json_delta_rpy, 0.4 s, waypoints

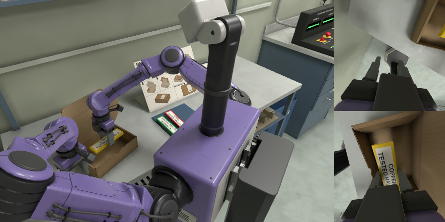R 531 -8 111, -1 0 -100, 100 -7 -1, 44. L 424 221 176, -1 0 -100, -1 -100 0, 49. Base. Camera -123 469 856, 45 -65 -61, -83 -56 -1

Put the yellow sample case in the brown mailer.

{"right": {"position": {"x": 11.4, "y": 4.2, "z": -34.4}, "rotation": {"roll": 0.1, "pitch": -0.7, "yaw": 1.1}, "grip": 0.37}, "left": {"position": {"x": -0.6, "y": -0.7, "z": 0.4}}}
